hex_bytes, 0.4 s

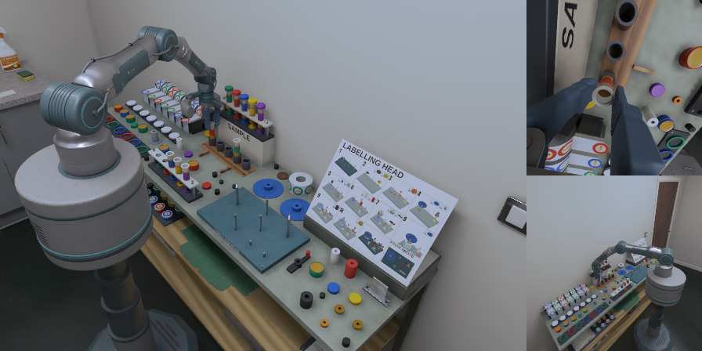R -233 931 1615, 0 100 0, -75 0 -66, 29. Base. Camera 1902, 1 60 80, 100 -2 0

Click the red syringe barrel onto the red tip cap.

7FF805662800800800FF5800800800
